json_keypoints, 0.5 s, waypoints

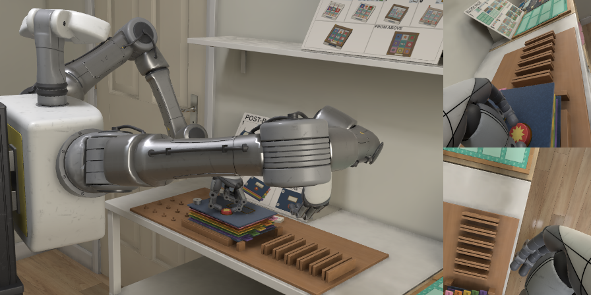R 544 -251 246, 20 88 -44, -9 -43 -90, 40, tips 14 23 134, 25 78 136, 7 79 135, -11 79 131. L 567 86 83, 1 0 -100, -74 67 -1, 14, tips 16 -29 120, 18 -71 123, 7 -49 68, -11 -46 61. Base. Camera -328 -1236 697, 53 81 -26, 84 -54 3
{"right": {"points": [520.7, -356.8, 298.3, 547.0, -238.7, 273.0, 541.5, -264.1, 219.1], "thumb": [14.0, 22.7, 134.1], "index": [24.6, 78.3, 135.5], "middle": [6.6, 79.0, 135.1], "ring": [-11.1, 79.1, 131.5]}, "left": {"points": [566.3, 86.4, 202.7, 554.8, 97.9, 82.6, 580.2, 74.9, 82.8], "thumb": [16.4, -29.1, 120.0], "index": [18.0, -70.6, 122.8], "middle": [7.1, -48.6, 68.3], "ring": [-10.7, -46.2, 60.9]}, "base": [0.0, 0.0, 0.000]}

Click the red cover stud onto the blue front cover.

{"right": {"points": [522.4, -356.8, 297.8, 548.6, -238.5, 272.5, 543.0, -264.1, 218.4], "thumb": [13.8, 22.8, 134.1], "middle": [6.6, 79.3, 135.5], "ring": [-11.1, 79.2, 131.5]}, "left": {"points": [566.4, 86.6, 208.1, 559.9, 93.3, 88.1, 574.7, 79.9, 88.2], "thumb": [16.5, -34.9, 120.9], "index": [18.1, -64.5, 122.1], "middle": [7.1, -48.2, 69.4], "ring": [-10.7, -45.6, 62.0]}}
